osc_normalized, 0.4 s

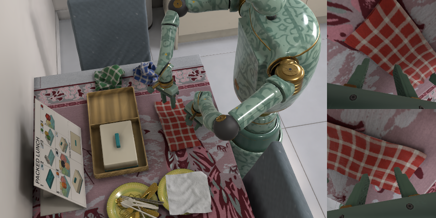R 463 -40 85, -7 16 -98, 56 -81 -17, 50. L 381 98 82, 15 -16 -98, 55 -80 22, 48. Base. Camera 697 1174 1629, -10 -61 -79, -98 19 -1

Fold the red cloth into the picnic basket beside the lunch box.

[0.069, 0.190, -0.040, -0.159, 0.085, -0.373, 0.09, 0.007, -0.189, -0.039, 0.202, -0.101, -0.358, 0.12, 0.000, 0.000, 0.000]
